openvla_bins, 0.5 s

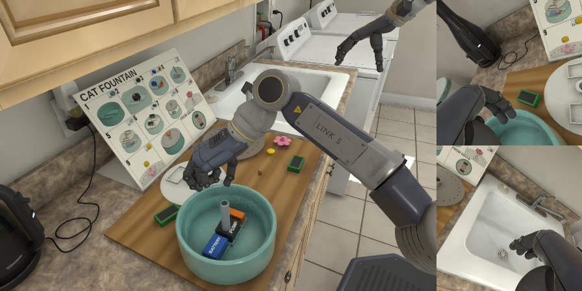R 415 -239 806, 6 81 58, -77 -33 55, 96, tips 15 -12 123, 21 106 124, 4 106 125, -13 107 122, -28 104 102. L -11 78 578, 2 81 58, 100 -7 6, 43, tips 15 -18 124, 24 -76 125, 7 -76 125, -10 -41 65, -22 -40 59. Base. Camera 1441, -6 -81 -58

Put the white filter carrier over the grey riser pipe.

128 128 128 128 128 128 255 128 128 128 128 128 128 128 128 128 128 128 128 128 128 128 94 114 211 126 110 108 116 128 128 128 128 128 128 128 128 128 128 129 129 128 128 128 128 128 128
